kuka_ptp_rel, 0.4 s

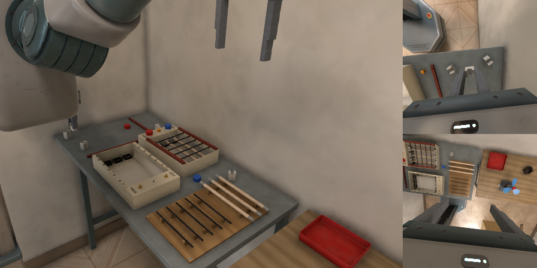R joints -23 133 41 124 128 -77 53, 434 -289 584, 0 0 -100, 0 -100 0, 128. L joints -32 59 12 110 -123 79 14, 314 578 88, 0 0 -100, -5 100 0, 27. Torso joints 918. Base. Camera -103 -767 725, 60 66 -45, 76 -65 5

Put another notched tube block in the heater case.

R: PTP_REL {A1 0.05, A2 -0.02, A3 0.00, A4 0.05, A5 0.01, A6 -0.01, A7 0.03}
L: PTP_REL {A1 4.47, A2 4.03, A3 -7.06, A4 5.52, A5 0.13, A6 1.89, A7 -6.72}
L: GRIP(0.0)
